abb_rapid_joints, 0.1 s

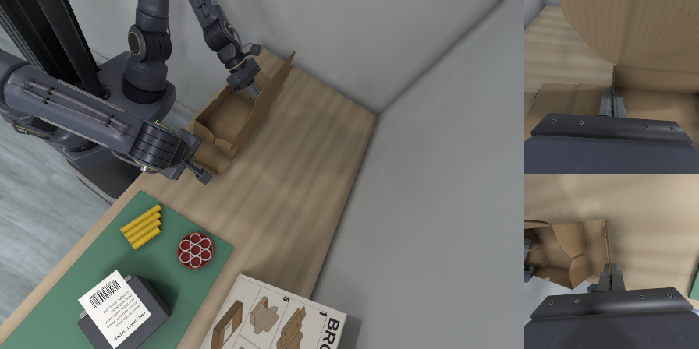R joints -21 24 -6 82 9 75 8, 471 -63 848, -5 44 -90, 8 -89 -44, 2. L joints -12 -3 -7 125 -80 20 69, 484 258 831, 79 7 -61, 10 -100 1, 2. Torso joints 250. Base. Camera 688 -296 1461, -6 47 -88, 80 55 24
T_ROB_R: MoveAbsJ [-20.8,24.5,-6.3,82.2,9.3,74.7,7.6], vmax, fine, tool0;
T_ROB_R: g_MoveTo 2.3;
T_ROB_L: MoveAbsJ [-11.8,-2.6,-7.2,124.7,-79.8,20.5,69.0], vmax, fine, tool0;
T_ROB_L: g_MoveTo 2.0;
Set_torso [249.6];
Set_base [0.0,0.0,0.0];

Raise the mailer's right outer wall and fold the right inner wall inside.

T_ROB_R: MoveAbsJ [-26.5,25.2,-7.0,78.0,3.1,78.7,14.3], vmax, fine, tool0;
T_ROB_R: g_MoveTo 3.4;
T_ROB_L: MoveAbsJ [-11.3,-2.3,-7.3,125.9,-87.0,20.3,76.2], vmax, fine, tool0;
T_ROB_L: g_MoveTo 0.0;
Set_torso [248.7];
Set_base [0.0,-0.1,0.0];
